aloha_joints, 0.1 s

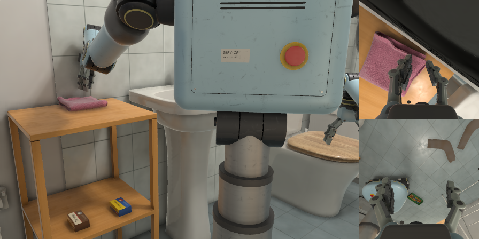R joints 24 24 86 24 -105 -2, 486 -406 694, 0 0 -100, 0 -100 0, 104. L joints 59 36 50 10 -99 52, 582 630 866, 7 23 -97, 98 -20 2, 32. Torso joints 353. Camera -648 69 1075, 96 12 -26, 13 -99 0
[1.031, 0.627, 0.869, 0.181, -1.724, 0.915, 0.31, 0.419, 0.426, 1.493, 0.415, -1.833, -0.034, 1.00, 0.353]

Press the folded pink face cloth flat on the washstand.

[1.119, 0.569, 0.723, 0.043, -1.693, 0.641, 0.31, 0.419, 0.426, 1.491, 0.416, -1.833, -0.035, 1.00, 0.353]
